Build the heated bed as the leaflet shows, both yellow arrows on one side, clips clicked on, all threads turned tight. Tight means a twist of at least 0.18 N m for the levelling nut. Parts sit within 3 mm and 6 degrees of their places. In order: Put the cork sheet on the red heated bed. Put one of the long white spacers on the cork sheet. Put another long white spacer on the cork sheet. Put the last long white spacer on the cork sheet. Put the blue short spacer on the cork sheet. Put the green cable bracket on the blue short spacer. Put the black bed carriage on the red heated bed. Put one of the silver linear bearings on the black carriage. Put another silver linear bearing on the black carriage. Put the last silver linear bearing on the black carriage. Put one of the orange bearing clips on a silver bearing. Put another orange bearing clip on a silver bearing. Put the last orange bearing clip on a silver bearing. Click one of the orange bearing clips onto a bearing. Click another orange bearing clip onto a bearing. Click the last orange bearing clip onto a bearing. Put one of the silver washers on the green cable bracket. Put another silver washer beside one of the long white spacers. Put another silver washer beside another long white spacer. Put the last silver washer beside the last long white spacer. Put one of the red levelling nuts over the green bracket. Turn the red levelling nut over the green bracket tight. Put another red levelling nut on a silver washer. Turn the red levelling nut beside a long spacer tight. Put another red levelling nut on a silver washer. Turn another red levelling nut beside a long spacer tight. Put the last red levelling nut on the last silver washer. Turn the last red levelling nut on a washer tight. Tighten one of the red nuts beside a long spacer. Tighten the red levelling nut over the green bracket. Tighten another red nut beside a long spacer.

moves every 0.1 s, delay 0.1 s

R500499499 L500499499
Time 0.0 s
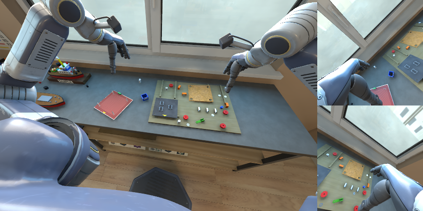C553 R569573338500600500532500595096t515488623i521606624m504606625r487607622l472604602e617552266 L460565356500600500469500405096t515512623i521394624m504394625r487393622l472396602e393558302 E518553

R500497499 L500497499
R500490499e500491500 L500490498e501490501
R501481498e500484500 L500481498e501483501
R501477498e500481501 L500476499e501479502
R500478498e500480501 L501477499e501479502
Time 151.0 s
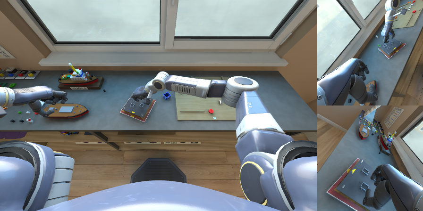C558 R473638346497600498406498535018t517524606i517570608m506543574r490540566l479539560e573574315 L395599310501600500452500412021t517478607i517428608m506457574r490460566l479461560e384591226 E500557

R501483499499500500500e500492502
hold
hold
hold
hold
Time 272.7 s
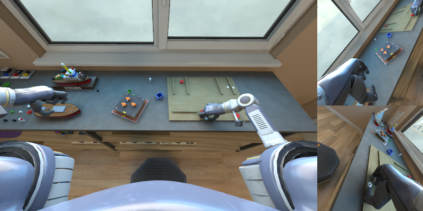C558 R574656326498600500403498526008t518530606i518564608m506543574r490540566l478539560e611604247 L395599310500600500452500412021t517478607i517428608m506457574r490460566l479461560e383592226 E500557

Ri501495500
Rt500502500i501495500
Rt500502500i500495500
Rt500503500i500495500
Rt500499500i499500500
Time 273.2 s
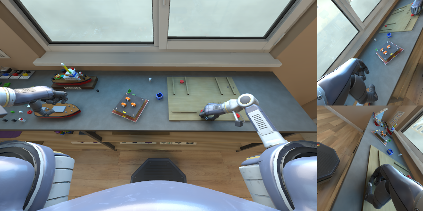C558 R574656326498600500403498526003t517533606i519558608m506543574r490540566l478539560e611604247 L395599310500600500452500412021t517478607i517428608m506457574r490460566l479461560e383592226 E500557

Rt500502499i500498499m500500499r500500499l500500499
Rt501503498i501497498m500500497r500500497l501500497
Rt501504498i501496498
Rm500500497r500500497
Rm500500497r500500497l500500498
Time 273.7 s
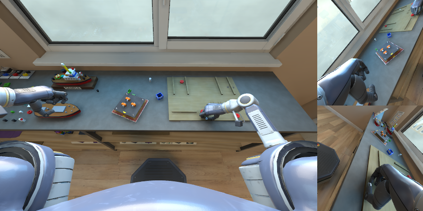C558 R574656326498600500403498526002t518533606i519558608m506544571r490540563l479539557e611604247 L395599310500600500452500412021t517478607i517428608m506457574r490460566l479461560e383592226 E500557

Rm500500497r500500497l500500498
hold
R500497499m500500497r500501497l500501498
R500493499
R501491499
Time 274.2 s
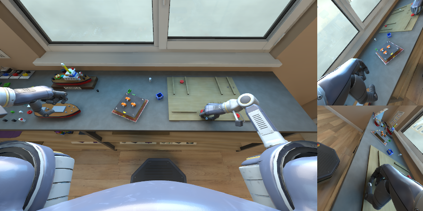C558 R574656326498600500403498526002t518534606i519558608m506544567r490540559l479540554e611604247 L395599310500600500452500412021t517478607i517428608m506457574r490460566l479461560e383592226 E500557

R501489499t499503498m500501498r499501499l500501498
R500484499e506492501
R500479499e508489502
R500470499r500501499
R500463499
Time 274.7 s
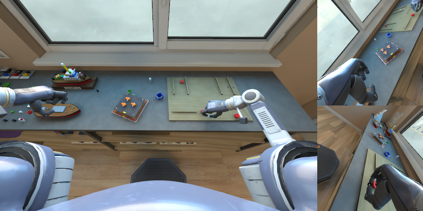C558 R574647326498600500403498526003t518534606i519558608m506545565r490541558l478541552e613600247 L395599310500600500452500412021t517478607i517428608m506457574r490460566l479461560e383592226 E500557

R500464499
R500470499
R500482500
hold
hold
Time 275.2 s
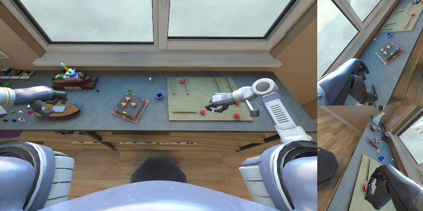C558 R574632326498600501403498526003t518534606i519558608m506545565r490542557l478541552e617595249 L395599310500600500452500412021t517478607i517428608m506457574r490460566l479461560e383592226 E500557

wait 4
R501500499
hold
hold
R500500499
hold
B500508500
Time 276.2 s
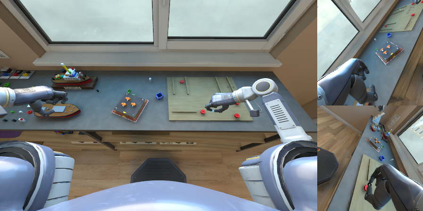C558 R574633326498600500403498526003t518534606i519558608m506545565r490542557l478541552e617595249 L395599310500600500452500412021t517478607i517428608m506457574r490460566l479461560e383592226 E500557

B500523499
B500538498
B500546498
B500546498
B500537498
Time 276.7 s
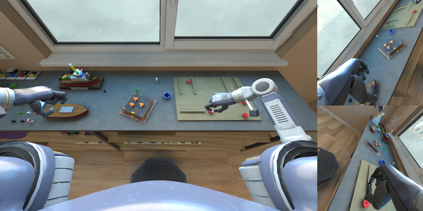C558 R574632326498600500403498526003t518534606i519558608m506545565r490542557l478541552e618595249 L395600310501600500452500412021t517478607i517428608m506457574r490460566l479461560e385592226 E500557

B500521499
hold
hold
hold
hold
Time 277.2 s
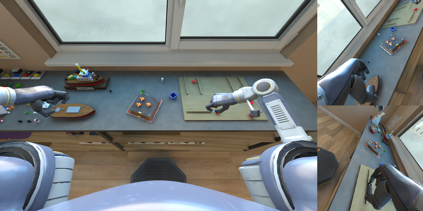C558 R574633326497600500404497526003t518534606i519558608m506545565r490542557l478541552e615595249 L395599310500600500452500412021t517478607i517428608m506457574r490460566l479461560e382592226 E500557

hold
hold
hold
hold
hold
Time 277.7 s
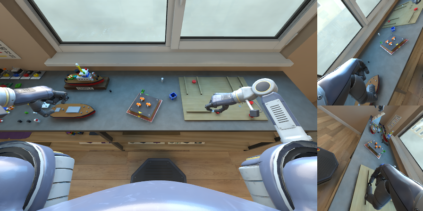C558 R574633326498600500403498526003t518534606i519558608m506545565r490542557l478541552e617595249 L395599310501600500452500412021t517478607i517428608m506457574r490460566l479461560e383592226 E500557

hold
R489499503500502500500
R476499508500505500500
R464500514500506500500
R457500517500506500500e495502525
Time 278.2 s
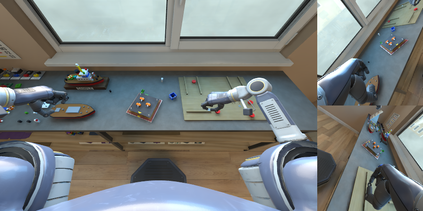C558 R567633329498600500405498531003t518534606i519558608m506545565r490542557l478541552e616596251 L395599310500600500452500412021t517478607i517428608m506457574r490460566l479461560e383592226 E500557

R453499518501506500500e494501529
R452499518501506500500e491501532
R451499518500506500500e488501534
R452499519501506500500e485500536
R452499519501506500500e483499536
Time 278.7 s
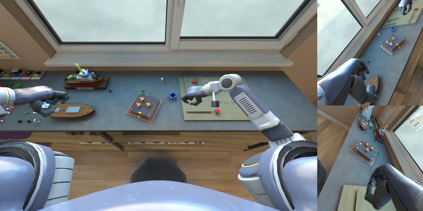C558 R538633340498600500409498542003t518534606i519558608m506545565r490542557l478541552e610597272 L395599310500600500452500412021t517478607i517428608m506457574r490460566l479461560e383592226 E500557

R452499518501506501500e480498537
R452499518501507501500
R453499519501507500500
R453499519501506500500
R453500519500506500500e468494534
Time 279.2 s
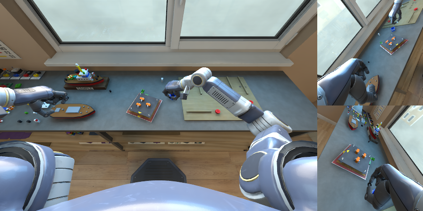C558 R514632350498600501414498551003t518534606i519558608m506545565r490542557l478541552e600596288 L395599310500600500452500412021t517478607i517428608m506457574r490460566l479461560e384592226 E500557

R453499519500507500500e466491533
R453499519501507500500e463491530
R453499519501506501500e460492526
R454499519501506501500e458491524
R454501519501507500500e455490521
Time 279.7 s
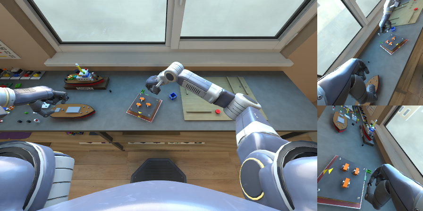C558 R485633361498600501421498562003t518534606i519558608m506545565r490542557l478541552e575590308 L395599310500600500452500412021t517478607i517428608m506457574r490460566l479461560e384592226 E500557

R456504518501507500500e454492516
R466515514501506500500e463498508
R480525509501506500500
R493525504
R500519501500502500500
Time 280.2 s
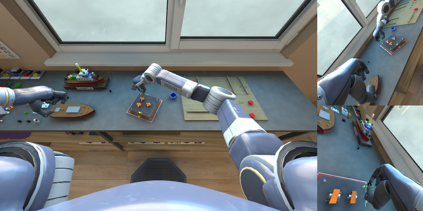C558 R469641368499600501428498570003t518534606i519558608m506545565r490542557l478541552e558590311 L395599310501600500452500412021t517478607i517428608m506457574r490460566l479461560e384591226 E500557

R502510500
hold
hold
hold
hold
hold
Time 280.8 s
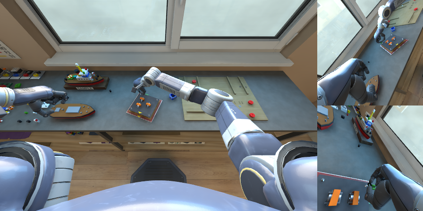C558 R469644368499600501429499570003t518534606i519558608m506545565r490542557l478541552e557591311 L395599310501600500452500412021t517478607i517428608m506457574r490460566l479461560e384591226 E500557

hold
R502499499
hold
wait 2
R500502499501500501500
R499505500
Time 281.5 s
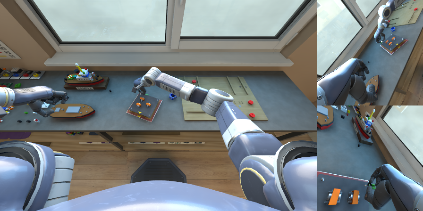C558 R469644368499600501429498570003t518534606i519558608m506545565r490542557l478541552e558591311 L395599310501600500452500412021t517478607i517428608m506457574r490460566l479461560e384591226 E500557

R499507500501500500500
R499506500
R500505500501500500500
R501504500
R501503499
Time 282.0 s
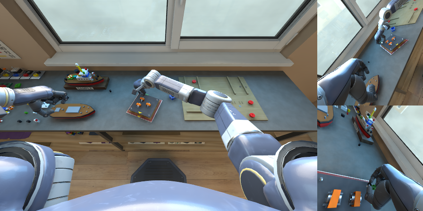C558 R469648369499600503429497570003t518534606i519558608m506545565r490542557l478541552e557593310 L395599310501600500452500412021t517478607i517428608m506457574r490460566l479461560e384591226 E500557

R501502499
R501502499
R501502499
R501501499
hold
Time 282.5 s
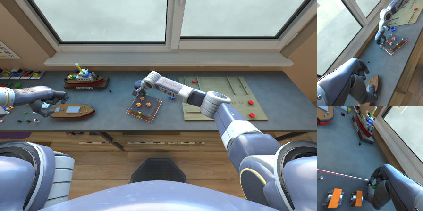C558 R469649369499600503429497570003t518534606i519558608m506545565r490542557l478541552e556593310 L395599310501600500452500412021t517478607i517428608m506457574r490460566l479461560e384591226 E500557

hold
R501501499
R501502499t500502499
R501502499t500501500i500499500
Rt500499500i500501500
Rt500498500i500503500
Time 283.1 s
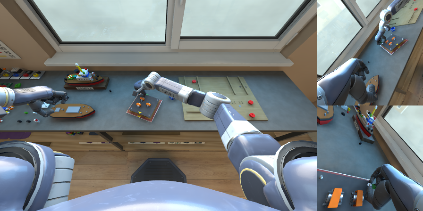C558 R469650369499600503429497570003t518533606i519558608m506545565r490542557l478541552e556594310 L395599310501600500452500412021t517478607i517428608m506457574r490460566l479461560e384591226 E500557

Rt500496500i500504500
Rt500497500i499505500m500499504r500499502l500499502
Rm500500506r500499504l500500503
Rm500499507l501498505
Rm500500505l500500503
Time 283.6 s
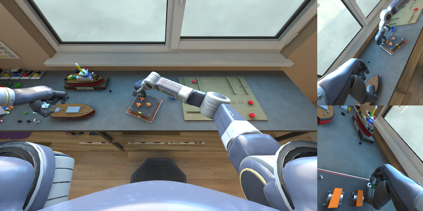C558 R469650369499600503429497570009t517530606i518564608m506544570r490541561l478541555e556594310 L395599310501600500452500412021t517478607i517428608m506457574r490460566l479461560e384591226 E500557

Rm500500504r500500502
Rr500500502l500500502
Rr500500502
Rr500500502
R501497499r500500502l501500501
R501487499r500500502
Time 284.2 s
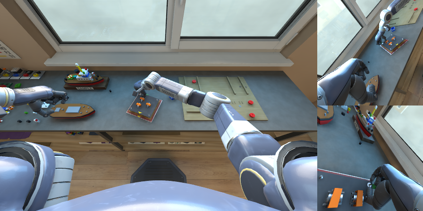C558 R469650369499600503429497570009t518530606i518564608m506544574r490541564l478540558e556594310 L395599310501600500452500412021t517478607i517428608m506457574r490460566l479461560e384591226 E500557

R502475499500501500500t500497500i500502500l500499501e504488506
R509463498500505500500r500499501l500499501
R519459496500509500500t500498500
R534470494500513500500
R547485493500516500500e534503492
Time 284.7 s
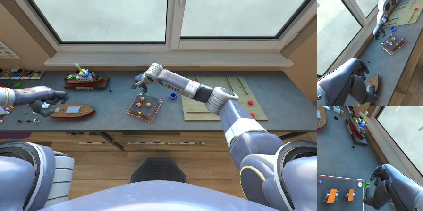C558 R477633368499600503438497579013t518527606i518566608m506544574r490540566l478539560e565589311 L395599310501600500452500412021t517478607i517428608m506457574r490460566l479461560e384592226 E500557

R552495493499517500500e536507487
R553500492499517500500e534509483
R553501492499517500500e532510481
R553501492500518500500e530511479
R553501492500518499500e528510478
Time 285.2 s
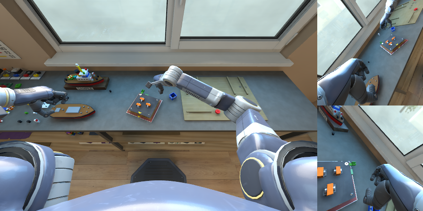C558 R502632364499600503464497593013t518527606i518566608m506544574r490540566l478539560e581593304 L395599310501600500452500412021t517478607i517428608m506457574r490460566l479461560e384592226 E500557

R553501492499517499500e526509477
R554500492499517500500e524509475
R554500492499518500500e522508474
R553501492499518500500e520507475
R552501492500517500500e519506475
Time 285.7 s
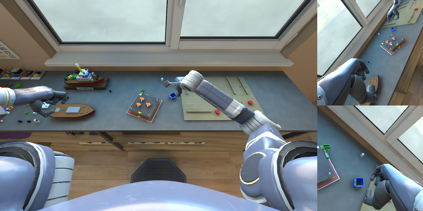C558 R531633360500600503497497600013t518527606i518566608m506544574r490540566l478539560e595599290 L395599310501600500452500412021t517478607i517428608m506457574r490460566l479461560e384592226 E500557

R552500492500517500500e517505475
R553499493500517499500e514504475
R553500493499517499500e512504476
R553501492499517500500e511503477
R553500492500518500500e510502478
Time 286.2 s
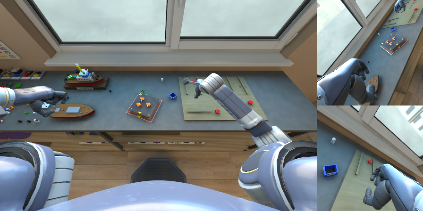C558 R563633356500600502532498595013t518527606i518566608m506544574r490540566l478539560e605602273 L395599310501600500452500412021t517478607i517428608m506457574r490460566l479461560e384592226 E500557

R552499492500518500500e508502479
R552500492500518500500e507501481
R553500493500517500500e507500483
R553500493500517500500e506499486
R552500492500517500500e505498488
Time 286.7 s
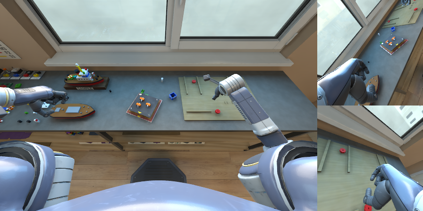C558 R591633353500600502562498579013t518527606i518566608m506544574r490540566l478539560e609602262 L395599310500600500452500412021t517478607i517428608m506457574r490460566l479461560e383592226 E500557

R553500492500518499500e504498490
R553499492500518499500e504497493
R552499492500517500500e504496495
R552501492500517500500e504495497
R550507493500517500500e503496499
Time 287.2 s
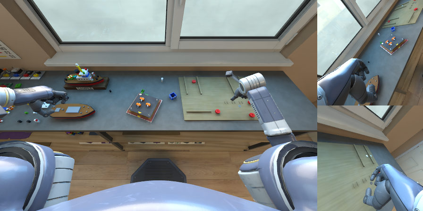C558 R617633349501600501582498557013t518527606i518566608m506544574r490540566l478539560e611601258 L395599310500600500452500412021t517478607i517428608m506457574r490460566l479461560e383592226 E500557

R546513494500518500500e501498502
R532524495500518500500e496504505
R517532497500516499500e491509508
R505530499500510499500e491509506
R500521499500505499500
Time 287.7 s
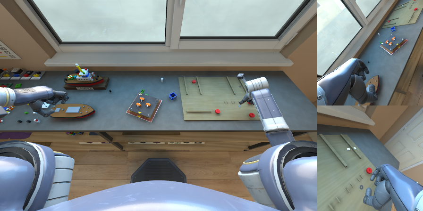C558 R635646347501600501596499528013t518527606i518566608m506544574r490540566l478539560e609603260 L395599310500600500452500412021t517478607i517428608m506457574r490460566l479461560e383592226 E500557

R499510499
hold
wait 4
R499500499
hold
hold
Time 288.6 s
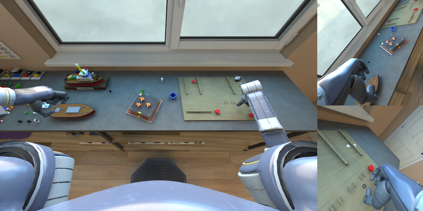C558 R635649347502600501596498526013t518527606i518566608m506544574r490540566l478539560e608604260 L395599310500600500452500412021t517478607i517428608m506457574r490460566l479461560e383592226 E500557

R500499500
hold
R500500499
R500508500
R500516501
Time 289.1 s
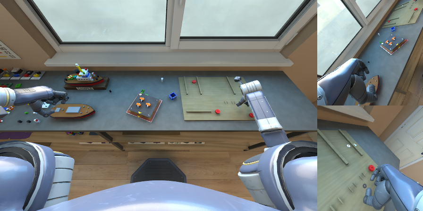C558 R635650347502600501596498526013t518527606i518566608m506544574r490540566l478539560e608604260 L395599310500600500452500412021t517478607i517428608m506457574r490460566l479461560e383592226 E500557

R500518501
R500514500
R499507499
hold
R500500499
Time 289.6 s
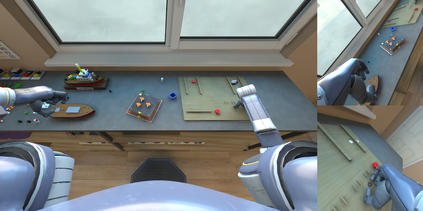C558 R635657348502600501596498526013t518527606i518566608m506544574r490540566l478539560e606606261 L395599310500600500452500412021t517478607i517428608m506457574r490460566l479461560e383592226 E500557

Rt500504500i500496500
Rt500505500i500495500
hold
Rt500503500i501495500
Ri501495500
Rt500502500
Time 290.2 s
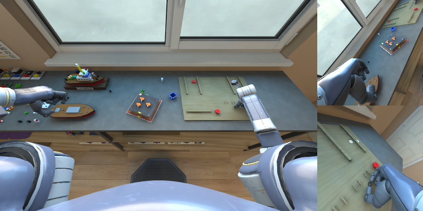C558 R635657348502600501596498526004t518532606i518560608m506544574r490540566l478539560e606606261 L395599310500600500452500412021t517478607i517428608m506457574r490460566l479461560e383592226 E500557

Rt500502500i500495500
Rt500499500i500499500
Rt500502498i500497498m500500498r500501499l501500499
Rm500500497r500500497l501500497
Rt501505498i501496498m500500497
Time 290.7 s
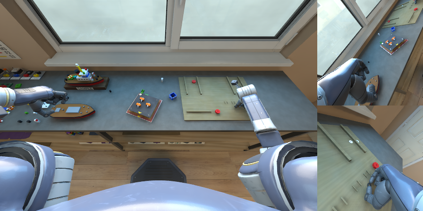C558 R635657348502600501596498526003t517532606i519557608m506544574r490540566l479539560e606606261 L395599310500600500452500412021t517478607i517428608m506457574r490460566l479461560e383592226 E500557

Rt500504498m500500497r500500497l501500497
Rm500500497r500500497l501500497
Rm500500497
Rm500500497r500500497l500500498
hold
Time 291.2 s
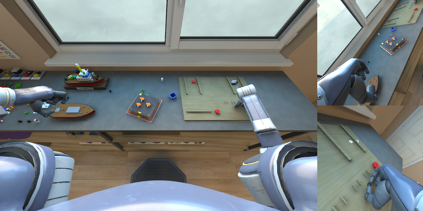C558 R635657348502600501596498526002t518533606i519558608m507544568r490540560l479539554e606606261 L395599310500600500452500412021t517478607i517428608m506457574r490460566l479461560e383592226 E500557

R500496499m500500497r500501498l500501499
R500492499
R501490500
R500489500r499501499l500501499e505494501
R500482499
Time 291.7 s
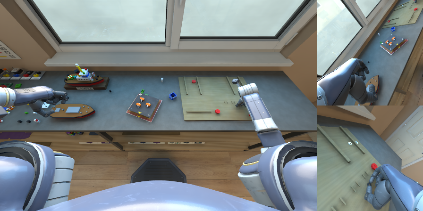C558 R635653348502600501596498527002t518533606i519558608m507544565r490541559l479540553e607605261 L395599310500600500452500412021t517478607i517428608m506457574r490460566l479461560e383592226 E500557

R500474499
R497462499500495500500
R491456499500490501500e512487496
R476464498500487500500e509491494
R460479497500486500500e501500495
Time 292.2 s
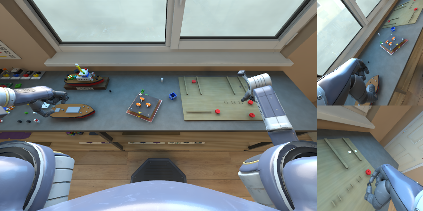C558 R632635348502600501593498536002t518533606i519558608m507544565r490541558l478541553e611601260 L395599310500600500452500412021t517478607i517428608m506457574r490460566l479461560e383592226 E500557

R451492497500486500500e496506496
R448498497500486501500e494508499
R447499497500486501500e494507501
R447499497500486500500e494506504
R448500497500486500500e494506506
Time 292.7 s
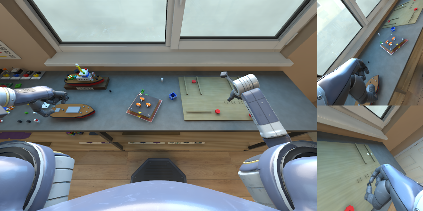C558 R604632346501600502581498559002t518533606i519558608m507544565r490541558l478541553e610603258 L395599310500600500452500412021t517478607i517428608m506457574r490460566l479461560e383592226 E500557

R448500497500486500500e494505509
R448499497500485501500e493504511
R448500497500486501500e492503514
R448500497500486500500e491502517
R448499497500486500500e490502519
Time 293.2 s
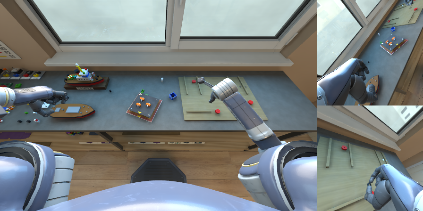C558 R573632345501600502560498580002t518533606i519558608m507544565r490541558l478541553e605606265 L395599310500600500452500412021t517478607i517428608m506457574r490460566l479461560e383592226 E500557

R449499497500486501500e489501521
R449500497500486501500e488501523
R448500497500486500500e486500525
R448499497500486500500e483499526
R448499497500486500500e481498527
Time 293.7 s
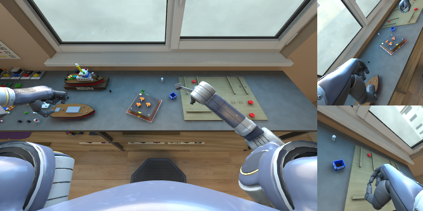C558 R544632344501600502536498593002t518533606i519558608m507544565r490541558l478541553e598606278 L395599310500600500452500412021t517478607i517428608m506457574r490460566l479461560e384592226 E500557

R449499497500486501500e480498526
R449499497500486501500e478497526
R449500497500486500500e476496526
R448500497501486500500e474496525
R448499497501486501500e472495523
